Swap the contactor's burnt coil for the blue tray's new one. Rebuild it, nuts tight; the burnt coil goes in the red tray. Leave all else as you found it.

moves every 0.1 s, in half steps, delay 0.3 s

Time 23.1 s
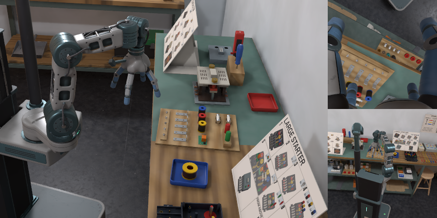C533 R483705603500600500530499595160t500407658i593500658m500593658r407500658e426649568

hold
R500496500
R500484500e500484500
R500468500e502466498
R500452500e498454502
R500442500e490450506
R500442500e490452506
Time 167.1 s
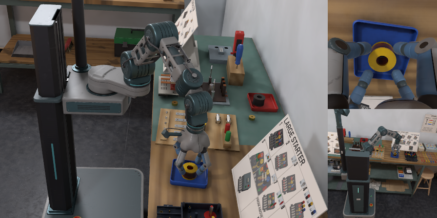C533 R536736528500600500570500571060t500460658i540500658m500540658r460500657e505641586

Rt500506500i495500500m500494500r504500500
hold
Rt500506500i495500500m500494500r504500501
Rt500506500i495500500m500494500r504500501
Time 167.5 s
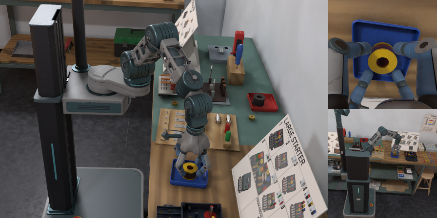C533 R536738528500600500570500571060t500461658i539500658m500540658r460500657e505641585

Rt500501500i499500500m500499500r505500500
Rt500500499r506500499
Rt500503499i498500499m500497499r502500499
Rt500509498i490500497m500490497r507500498
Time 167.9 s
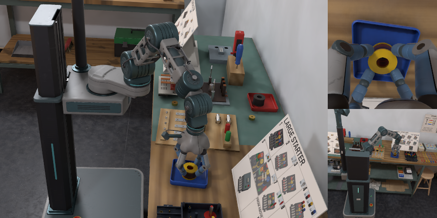C533 R536737528500600500570500571049t500467659i535500658m500534658r465500658e505641585

Rt500513496i483500494m500483494r514500495
Rt500515494i479500492m500478491r519500492
R500494500
R500486500
R500468500r518500493
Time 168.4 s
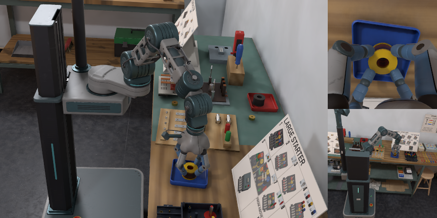C533 R536738528500600500570500571046t500468658i533500657m500533658r468500657e505641585

R500448500500498500500
R502424506500492500500
R503404515500484500500
R507394536500476500500
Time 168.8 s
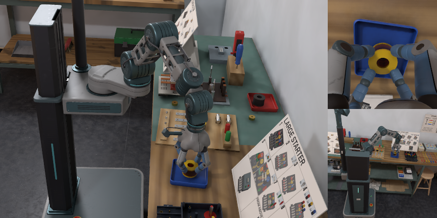C533 R536733528500600500570500572045t500469657i533500657m500533658r468500657e505640586

R514396563500472500500
R523416591501468502500
R525446613501466502500
R529470625503464501500
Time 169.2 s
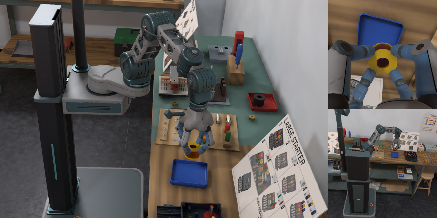C533 R537714533500600500560500580045t500469657i533500657m500533658r468500657e502634593

R529482630503464501500
R531488631501462502500
R531490631500460500500
R531490631502460499500e484490581
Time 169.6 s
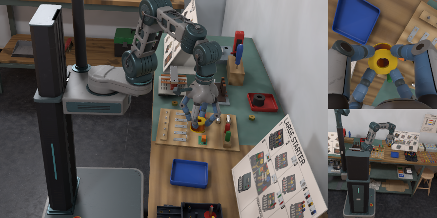C533 R542704556500600500538500592045t500469657i533500657m500533658r468500657e499627611

R529490630503460501500
R529490630501458502500
R529488630501458502500
R529488630502460499500
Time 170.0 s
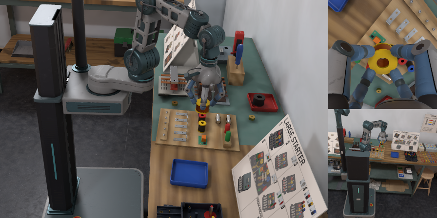C533 R549702584500600500511500599045t500469657i533500657m500533658r468500657e496624629

R529490630502460499500
R528490628501460502500
R528490628501462502500
R531488629502462499500
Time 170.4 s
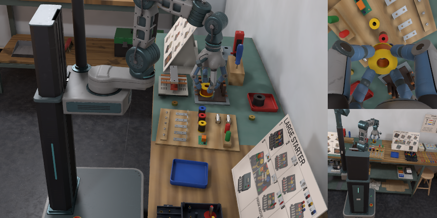C533 R556700611500600500481500598045t500469657i533500657m500533658r468500657e492623641

R531488629502464499500e511500538
R531492629502466499500e520502540
R529498630503468501500
R526508617502472499500
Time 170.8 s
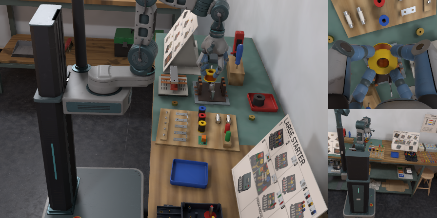C533 R562698638500600500454500589045t500469657i533500657m500533658r468500657e491623649

R524524600500476500500
R516538571500482500500
R509542535502488499500
R502530511
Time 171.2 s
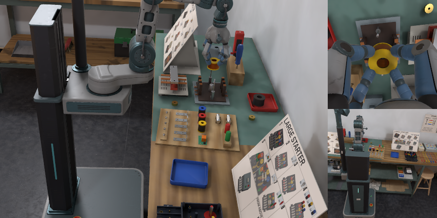C533 R568699664500600500436500576045t500469657i533500657m500533658r468500657e496623657

hold
R501502497
Rt500513495i481501492m501479491r518501493
Ri481501492m501479491r518501493
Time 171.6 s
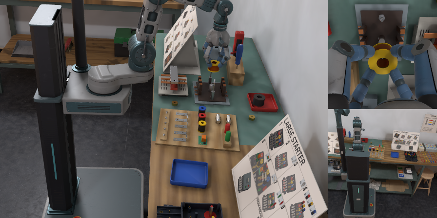C533 R570706672500600500430500571045t500469657i533500657m500533658r468500657e500624661

R500500500i481501492m501479491r518501493
R500512500i481501492m501479491r518501493
R501526497i481501492m501479491r518501493
R501532497i481501493m501479492r518501493
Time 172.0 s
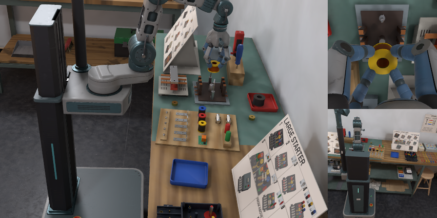C533 R570707671500600500430500572045t500469657i533500657m500533658r468500657e500624661

R501534497i481501493m501479492r518501493
R500534500i481501492m501479491r518501493
R500536500i481501492m501479491r518502493
R498534501i481502492m501479491r518502493
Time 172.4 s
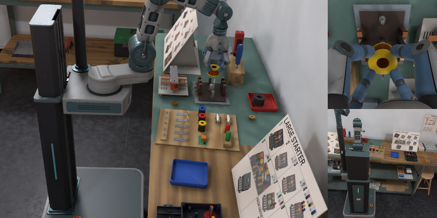C533 R570712671500600500430499572045t500469657i533500657m500533658r468500657e502625661

R497534499i481502492m502479491r518502493
R500534500i481502492m502479491r518502493
R500534500i481502492m502479491r518502493
R500536500i481502492m502479491r518502493
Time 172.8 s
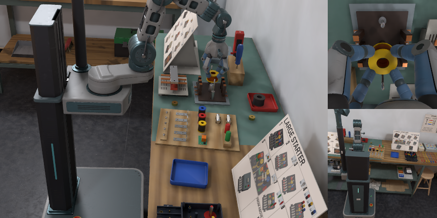C533 R570720671500600500430499572045t500469657i533500657m500533658r468500657e505625661

R499534498i481502493m502479492r518502493
R499534498i481502493m502479492r518502493
R500532500i481502492m502479491r518502493
R500524500i481502492m502479491r518502493
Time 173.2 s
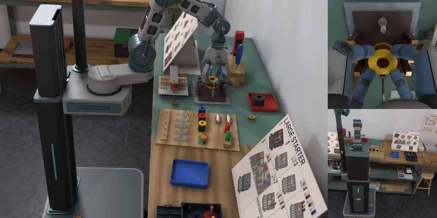C533 R570728671500600500430500572045t500469657i533500657m500533658r468500657e508626661

R500516500i481502492m502479491r518502493
R500506500i481502492m502479491r518502493
R498502501i481502492m502479491r518502493
Ri481502493m502479492r518502493
